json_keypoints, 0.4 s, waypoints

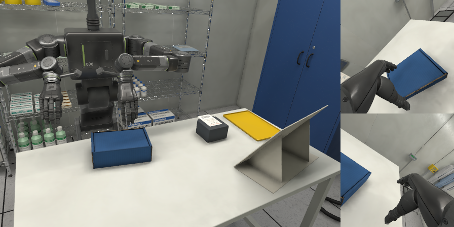R 432 -213 178, 26 -2 -97, 96 -10 26, 96, tips 15 -12 123, 21 101 126, 4 106 126, -13 107 122, -28 101 104. L 457 45 167, -5 1 -100, -99 11 5, 96, tips 15 12 123, 21 -106 124, 4 -107 125, -12 -107 122, -28 -105 102. Base. Camera 1394 -168 658, -81 37 -45, 39 92 6
{"right": {"points": [401.3, -210.5, 293.6, 376.3, -207.3, 162.7, 487.8, -219.2, 192.6], "thumb": [15.0, -12.2, 123.0], "index": [20.8, 101.4, 125.6], "middle": [3.8, 106.2, 125.6], "ring": [-12.6, 106.9, 121.6], "little": [-27.7, 100.9, 104.1]}, "left": {"points": [463.0, 44.3, 287.2, 399.8, 51.3, 170.1, 515.0, 38.8, 164.6], "thumb": [15.2, 12.2, 123.0], "index": [21.5, -106.1, 124.1], "middle": [3.7, -106.8, 125.4], "ring": [-12.4, -107.1, 121.9], "little": [-27.9, -104.6, 102.1]}, "base": [0.0, 0.0, 0.000]}

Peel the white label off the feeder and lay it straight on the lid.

{"right": {"points": [401.5, -211.9, 293.1, 376.7, -208.3, 162.2, 488.1, -220.3, 192.2], "thumb": [15.0, -11.9, 123.5], "index": [21.0, 105.4, 124.2], "middle": [3.9, 105.9, 125.5], "ring": [-12.5, 107.1, 122.0], "little": [-28.3, 103.8, 102.7]}, "left": {"points": [457.1, 99.1, 288.2, 397.3, 105.6, 170.9, 505.8, 93.8, 165.8], "thumb": [15.2, 3.2, 124.0], "index": [21.5, -97.1, 125.1], "middle": [3.7, -96.8, 125.4], "ring": [-12.4, -97.1, 121.8], "little": [-27.9, -97.6, 106.1]}, "base": [0.0, 0.1, 0.000]}
